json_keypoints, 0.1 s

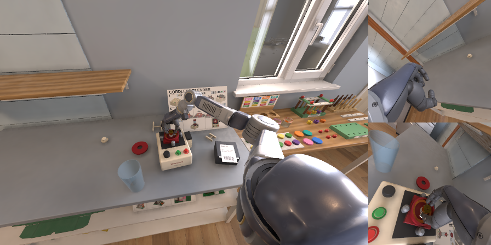R 594 -276 152, 0 0 -100, 63 78 0, 30, tips 14 24 124, 23 69 125, 7 69 125, -10 40 64, -21 39 59. L 481 318 334, 34 3 -94, -94 -8 -34, 15, tips 17 -25 106, 17 -68 108, 6 -44 74, -10 -40 66, -21 -39 59. Base. Head -33 39. Camera 105 -47 655, 65 -42 -64, -54 -84 0
{"right": {"points": [594.4, -276.0, 271.6, 578.4, -295.0, 151.6, 609.5, -256.4, 151.6], "thumb": [14.5, 24.4, 124.2], "index": [23.4, 68.9, 125.2], "middle": [6.5, 69.0, 125.0], "ring": [-9.8, 40.0, 63.6], "little": [-21.1, 38.8, 58.7]}, "left": {"points": [440.9, 314.3, 446.5, 464.5, 316.6, 327.5, 497.8, 319.4, 339.5], "thumb": [16.9, -25.4, 106.2], "index": [17.1, -68.3, 107.5], "middle": [6.4, -43.5, 74.1], "ring": [-10.2, -40.0, 66.2], "little": [-21.2, -39.5, 59.2]}, "base": [0.0, 0.0, 0.000], "head": [-0.573, 0.689]}

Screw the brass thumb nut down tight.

{"right": {"points": [594.2, -275.2, 270.7, 587.9, -299.3, 150.8, 601.1, -251.5, 150.7], "thumb": [14.5, 24.0, 124.2], "index": [23.4, 68.9, 125.3], "ring": [-9.8, 40.0, 65.6], "little": [-21.2, 38.7, 59.5]}, "left": {"points": [441.1, 314.7, 446.3, 464.7, 317.0, 327.3, 498.0, 319.8, 339.3], "middle": [6.4, -43.5, 74.2], "ring": [-10.3, -40.4, 66.1], "little": [-21.4, -39.5, 58.5]}, "base": [0.1, 0.0, 0.000]}
